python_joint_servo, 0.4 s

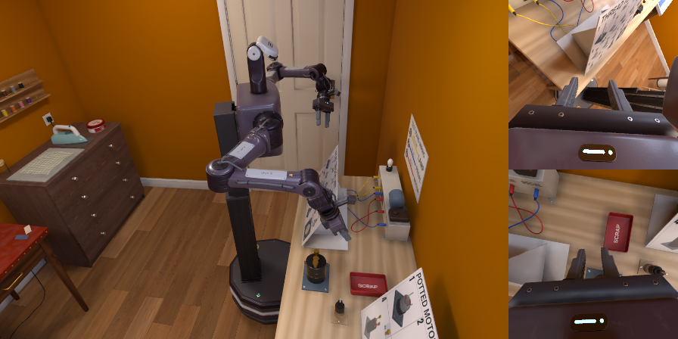R joints 90 131 -97 124 -57 0 -98, 302 -517 205, 47 0 -88, 0 -100 0, 26. L joints 87 75 -78 124 -68 38 -87, 361 148 310, -16 -66 -73, -79 -35 50, 50. Torso joints 829. Base. Camera 29 -1349 1095, -3 83 -56, 99 -4 -11
right.servo_j([1.579, 2.282, -1.698, 2.162, -0.989, -0.004, -1.716])
right.gripper.move(0.026)
left.servo_j([1.523, 1.311, -1.370, 2.164, -1.194, 0.661, -1.524])
left.gripper.move(0.050)
torso.move(0.829)
base.move(0.000, 0.000, 0.000)

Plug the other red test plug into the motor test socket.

left.servo_j([1.521, 1.335, -1.368, 2.166, -1.200, 0.667, -1.535])
